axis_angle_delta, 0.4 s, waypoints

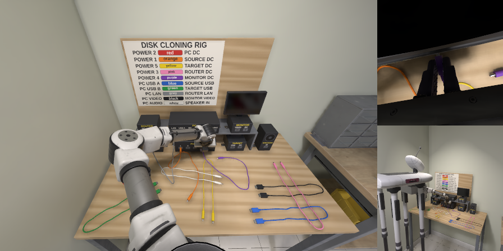R 842 22 45, 38 7 -92, 18 -98 0, 11. Base. Camera 254 14 678, 78 13 -61, 16 -99 0

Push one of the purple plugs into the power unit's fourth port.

position: 0.9 0.1 0.0; rotation: 0.13 -0.99 -0.03 0.9; gripper: 0.0
base: 0.0 0.0 0.0
